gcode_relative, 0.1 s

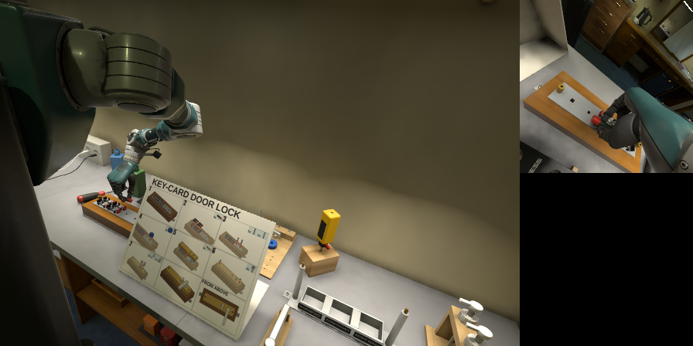R 489 15 94, 0 -1 -100, -83 56 -1, 2, tips 16 35 124, 16 59 125, 7 45 63, -10 42 56, -22 41 51. Base. Camera -395 -277 637, 88 -21 -42, -18 -98 11

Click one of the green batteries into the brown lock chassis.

G91 G1 X-1.8 Y13.0 Z-0.8 A-0.1 B0.1 C-1.2 S0.0
